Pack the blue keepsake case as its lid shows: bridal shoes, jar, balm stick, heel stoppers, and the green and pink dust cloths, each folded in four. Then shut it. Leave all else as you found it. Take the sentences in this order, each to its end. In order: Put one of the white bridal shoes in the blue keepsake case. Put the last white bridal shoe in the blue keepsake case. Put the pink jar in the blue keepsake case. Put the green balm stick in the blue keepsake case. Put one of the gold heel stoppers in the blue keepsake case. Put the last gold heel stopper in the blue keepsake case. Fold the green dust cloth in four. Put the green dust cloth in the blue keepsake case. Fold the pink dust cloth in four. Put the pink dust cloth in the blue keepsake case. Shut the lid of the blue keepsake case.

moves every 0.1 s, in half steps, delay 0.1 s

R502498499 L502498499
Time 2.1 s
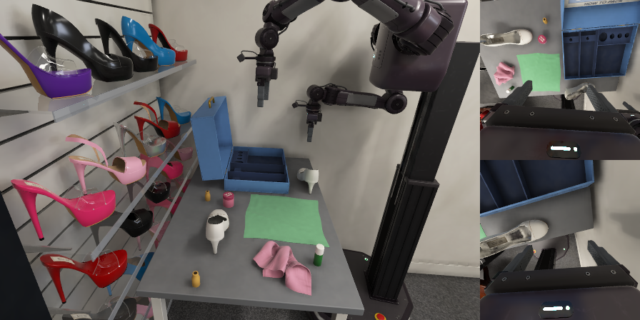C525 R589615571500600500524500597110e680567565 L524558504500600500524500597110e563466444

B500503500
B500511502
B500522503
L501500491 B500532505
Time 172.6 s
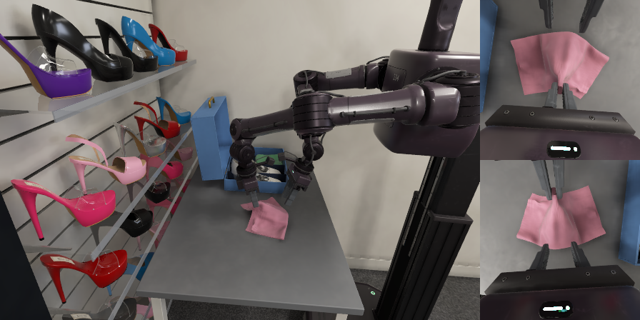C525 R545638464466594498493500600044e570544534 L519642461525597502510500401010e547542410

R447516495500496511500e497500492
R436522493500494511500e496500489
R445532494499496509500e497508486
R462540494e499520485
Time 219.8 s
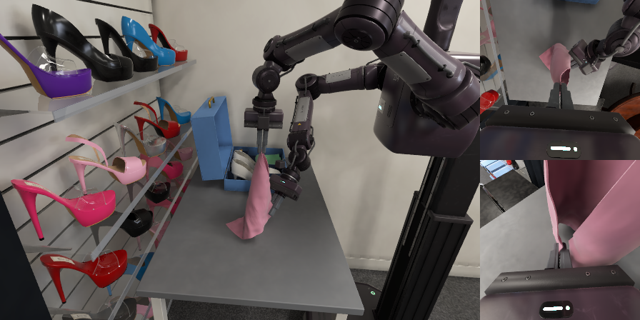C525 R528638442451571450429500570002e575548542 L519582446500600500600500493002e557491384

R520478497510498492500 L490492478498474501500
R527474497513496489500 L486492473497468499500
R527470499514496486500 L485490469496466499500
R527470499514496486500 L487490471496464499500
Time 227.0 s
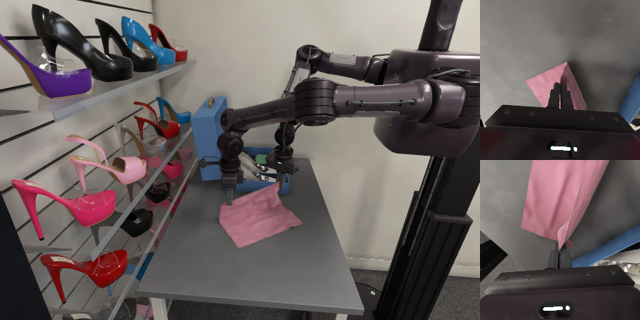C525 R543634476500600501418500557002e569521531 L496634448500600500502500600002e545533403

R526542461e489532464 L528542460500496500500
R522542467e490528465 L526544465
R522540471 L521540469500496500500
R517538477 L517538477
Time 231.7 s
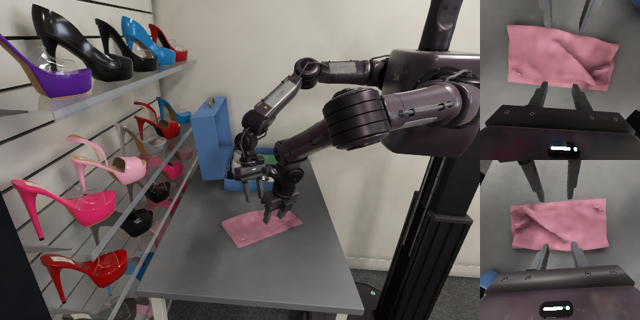C525 R518638464517594470414500449044e565532517 L532643441487597523586500551048e553532365

hold
hold
L503516501498502501497
L505536502
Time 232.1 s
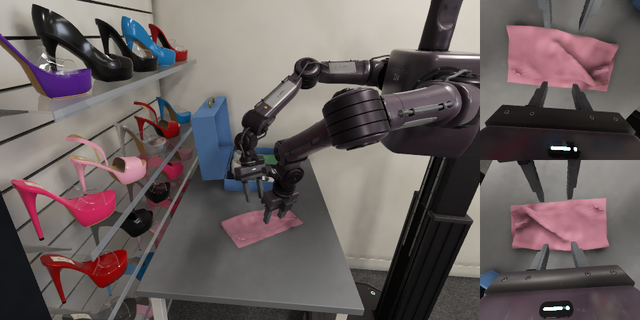C525 R518638464517594470414500449044e565531518 L532642441487597523586500551048e553532365

L506552504500504500500
L504556505e500546511
L504544505501502502500e503544508
L503526501
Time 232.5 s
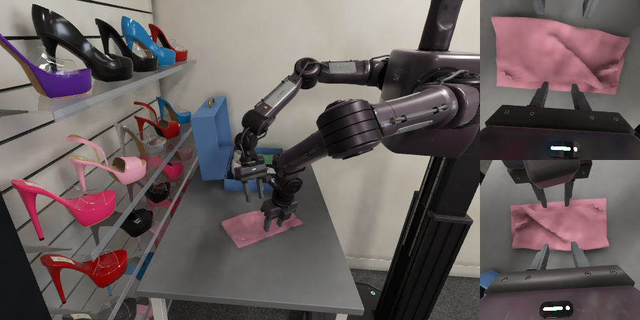C525 R518638464517594470414500449044e565531518 L532653442488597522587500549045e552539368

L503510501
L504504499500500500500
hold
L502504499500500500490
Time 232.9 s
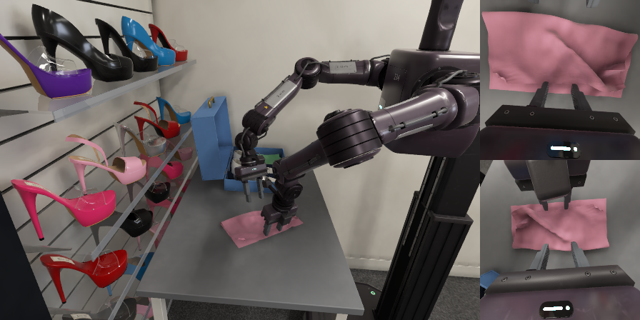C525 R518638464517594470414500449044e565531517 L532656442487596523587500548045e552542368

L502504499500500500490
L504504499498500501490
hold
L502504499499500498490
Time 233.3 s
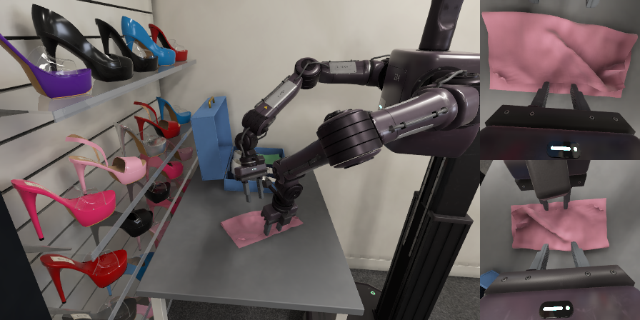C525 R518638464517594470414500449044e565532517 L533656442487596523588500548036e552542368

L502504499499500498490
L502504499500500500490
L502504499500500500490
L504504499500500500490
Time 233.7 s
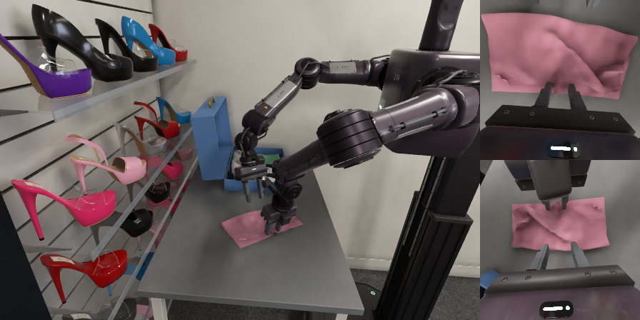C525 R518638464517594470414500449044e565532517 L532656442487596523588500548027e552542368

L504504501498500501490
L504504501498500501490
L504504499500500500492
L504504499500500500493
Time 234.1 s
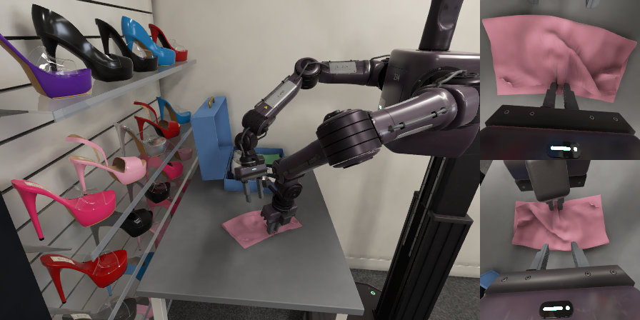C525 R518638464517594470414500449044e565532517 L532656442487597523588500548010e552542369

L504504499499500498495
L504504499499500498495
hold
L504502499
L504490499
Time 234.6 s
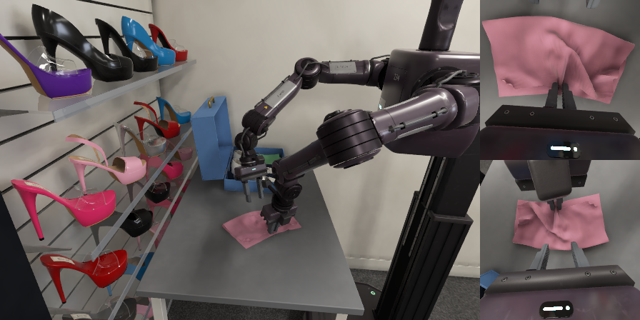C525 R518638464517594470414500449044e565532517 L532656442488596523588500548009e552542368

L504472499
L503450501
L503438501
L503444501e500468494
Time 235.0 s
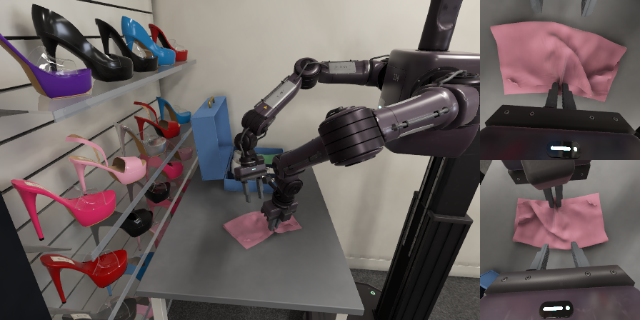C525 R518638464517594470414500449044e565531517 L532650442488597523588500548008e553539366

L503460501
L503478501
hold
hold
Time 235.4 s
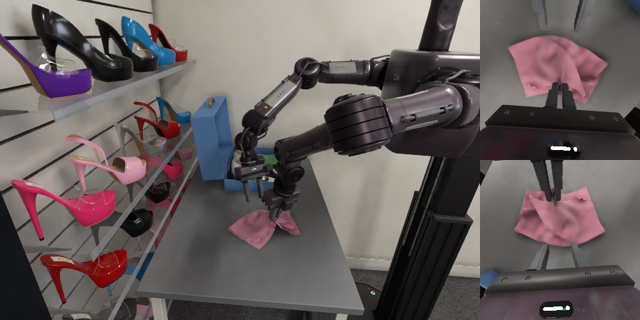C525 R518638464517594470414500449044e565531518 L533642442488597523588500548008e553534364

hold
R513504489497500499500
R525510474495502498500
R536518459492504496500
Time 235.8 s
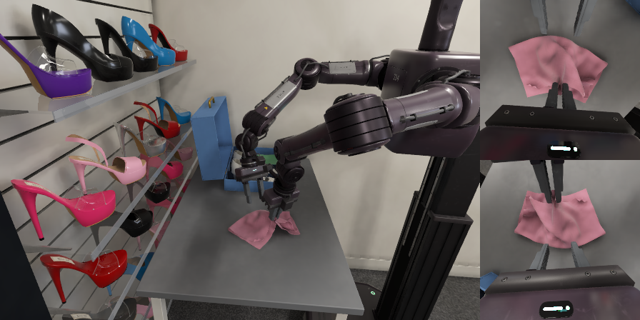C525 R519639462518593469414500449044e565532518 L533642442488597523588500548008e553534364

R541524449490504495500
R537534455492502494500
R526540467
R517544477
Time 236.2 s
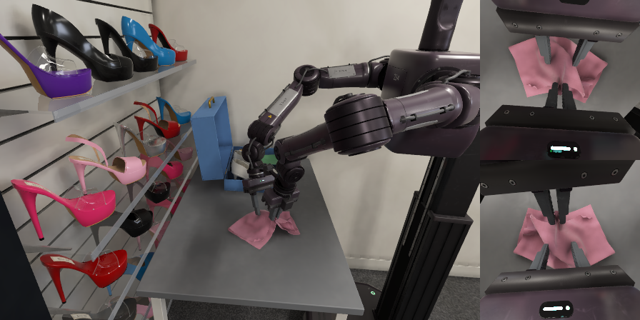C525 R527646453521591464413500451044e565538517 L533642442488597523588500548008e553534364

R515544482
R510534488
R507522491
R506512498
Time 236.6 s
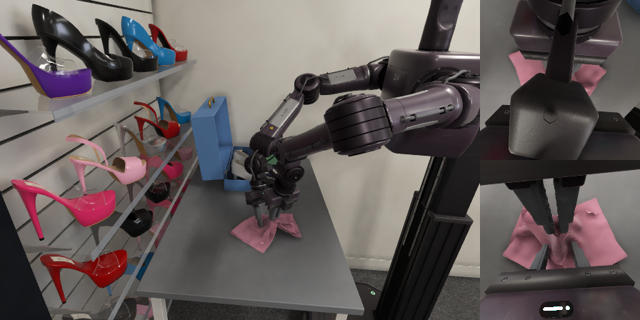C525 R529654449521591464413500451044e566545512 L533642442488597523588500548008e553534364

hold
hold
R503500501500502500490
R503500501500502500490
R503498501500500500490
